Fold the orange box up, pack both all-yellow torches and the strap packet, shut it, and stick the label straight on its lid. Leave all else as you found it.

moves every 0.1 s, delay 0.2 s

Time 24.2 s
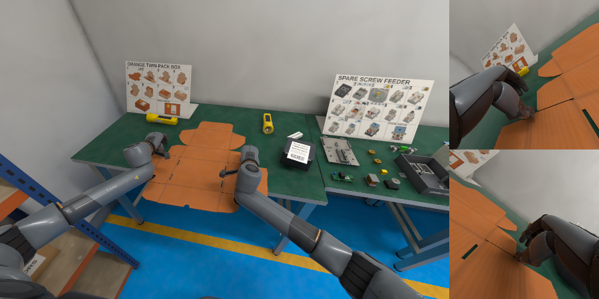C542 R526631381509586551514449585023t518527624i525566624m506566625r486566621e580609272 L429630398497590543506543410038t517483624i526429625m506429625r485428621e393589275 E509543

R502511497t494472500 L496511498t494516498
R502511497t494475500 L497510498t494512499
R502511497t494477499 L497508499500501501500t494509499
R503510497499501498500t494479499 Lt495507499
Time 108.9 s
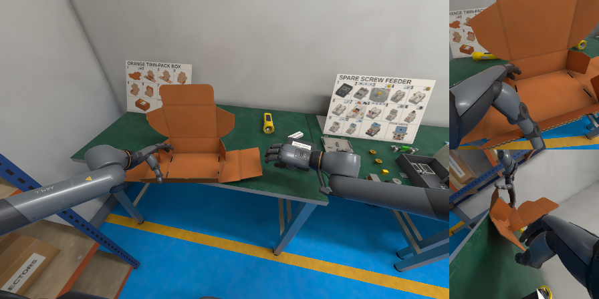C542 R550621362460577550417447517021t517528623i525565625m506567625r486567621e624553268 L445620361553585507506505400096t519537606i531376612m506375611r479366601e378562257 E509543

R499506501 Lt498494504
R499501501 Lt497493505
Lt497492506m500499500
R500502506 Lt497491506i500501501
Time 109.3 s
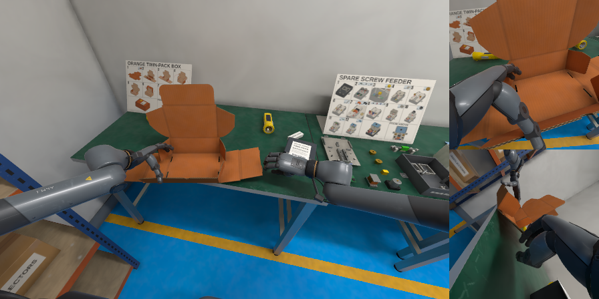C542 R549625362461577550417447517021t517528623i525566624m506566624r486566621e623556269 L445620361553585507506505400096t519537606i531377611m506375611r479366601e378562257 E509543

R500506517499497499500
R499509526499495499500
R496509526500495499500 Lt498493505
R494508519500497499500 L500506503t498494504i500499499m500499499
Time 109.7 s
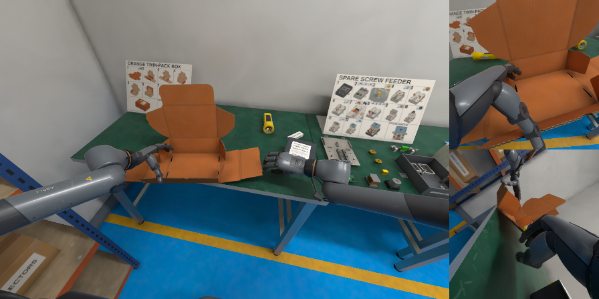C542 R549627368459578548416447514022t517528623i525566624m506566624r486566621e619557276 L445620361553585507506505400096t519537606i531378612m506375612r479366601e378562257 E509543

R492504511 Li500498499
R490499504 Lt498494504
R487494500
R485489498500499499500m500503501 Lt497493505
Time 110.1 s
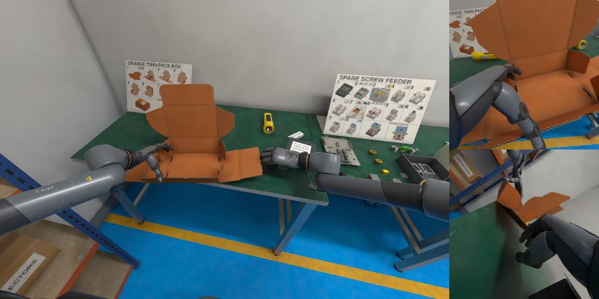C542 R546628373459578547416448512020t517528623i525565624m506563624r486566621e615558281 L445620361553585507506505400096t519537606i531376611m506375612r479366601e378562257 E509543

R482487497m500504501 L499506502
R482486498m500505501 L498506502
R485486498m500504501
R484488498499499499500
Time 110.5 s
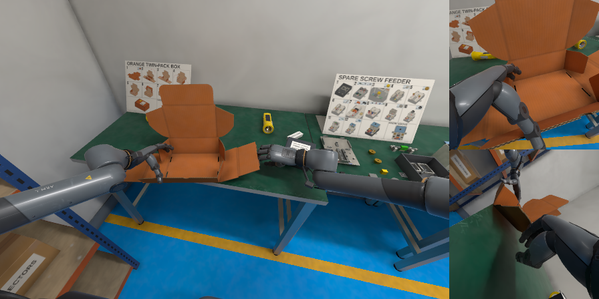C542 R542623372458578547416448511021t517528623i525566624m506565624r486566621e616555280 L445620361553585507505504400096t519537606i531376611m506375611r479366601e378561257 E509543

R485488499
R487487499 L501505503
R487488498 L501505502
R488489499m500499499
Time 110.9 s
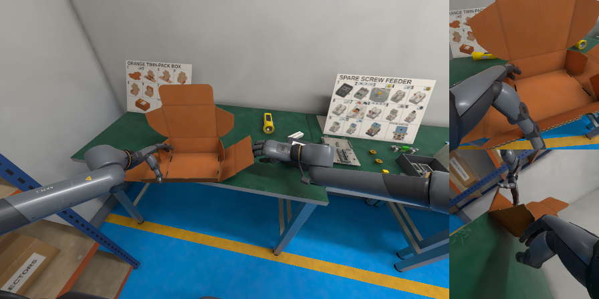C542 R536617371458578546415448511023t517528623i525566624m506568625r486566621e616553280 L445620361553585507506505400096t519537606i531376611m506375611r479366601e378562256 E509543

R492494501
R498499501
Rm500499500
R500502501
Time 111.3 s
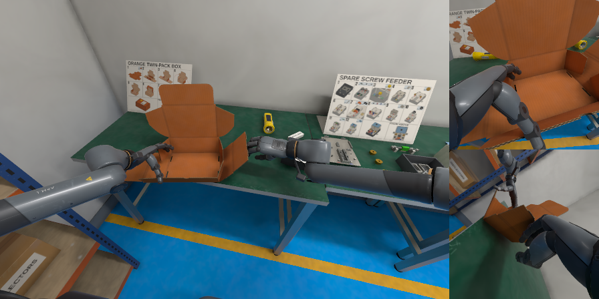C542 R532613370459578547415448511022t517528623i525566624m506567624r486566621e616552280 L445620361553585508506505400096t519537606i531376611m506375611r479366601e378562256 E509543

hold
Rt500498500i500502500m500502500r500502500
R497504500501505496500t500492500i501508500m500508500r499508500
R494509497502510490500t500487500i501513500m500511500r499511500
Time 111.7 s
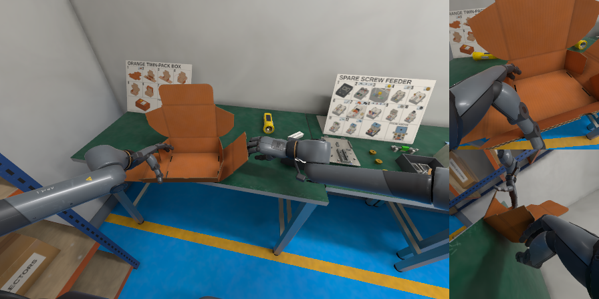C542 R532613370459578547415448511023t517527623i525566624m506566624r486567621e616552280 L445620361553585507506505400096t519537606i531376611m506375611r479366601e378562256 E509543

R493511494503512487500m500513500r499511500
R492510493503513486500t500499500i500501500m500505500r500501500
R491505495502511487500t500498500i500502500m500507500r500502500
R488499497501509488500t500494500i501506500m500510499r499506500
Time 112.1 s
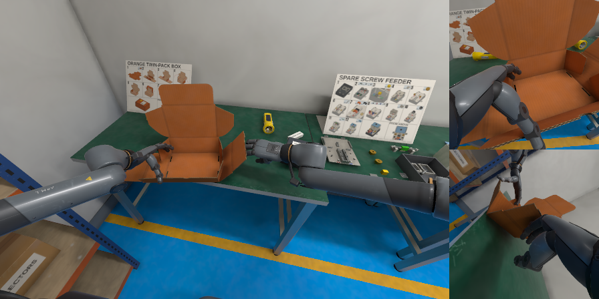C542 R530617368481582555410463524046t517516623i526578625m506579624r485578621e618561275 L445620361553585507506505400096t519537606i531376611m506375611r479366601e378562257 E509543

R486494499500506490500m500511499
R486491499500503493500
R488490500499500496500m500503500
R489489501499498498500m500500501
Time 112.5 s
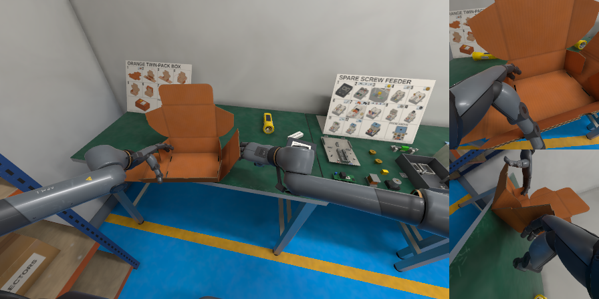C542 R526616366498582557409475532058t517511623i527583625m506588624r484583621e616564278 L445620361553585507506505400096t519537606i531376611m506375611r479366601e378562256 E509543

R489489503499496499500m500499501
R489489504499495500500m500497500
R490489505499494501500m500497500
R490490505499494501500m500497500
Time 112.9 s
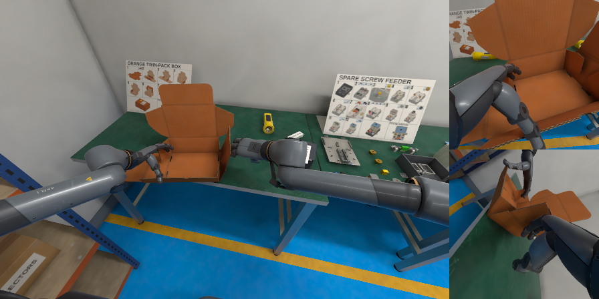C542 R521611366498583556407478529059t517510623i527583625m506588625r484584621e614557282 L445620361553585508506505400096t519537606i531376611m506375611r479366601e378562256 E509543

R493492504499495501500m500498500
R497497503m500498500
hold
hold
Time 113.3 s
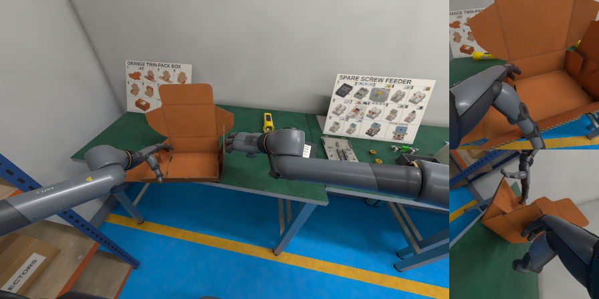C542 R517606368492583554405477522057t517510623i527584625m506584624r484584621e612551285 L445620361553585508506505400096t519537606i531376611m506375611r479366601e378562256 E509543

L500505502499498499500i500503502m500501502
L500504501497496499500t498490507i500505503m500503502
L500503500497496499500t498484510i500508504m500505502r500506504
L500502500497497499500t498484510i500507503
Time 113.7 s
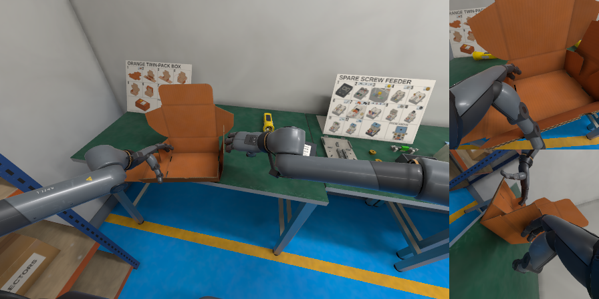C542 R517606368492584554405477522057t517510623i527584625m506583624r484584621e612551285 L445620361553585507509503400096t518536607i531378613m506376613r479366601e378563256 E509543

L500502501497497499500t498487508m500502501
L500502502497498499500t498493504i500500501m500500501r500505503
L500503502497499499500t499499501i501496499m500498501r500504503
Rm500500501 L499503502498499500500t499501500m500497500
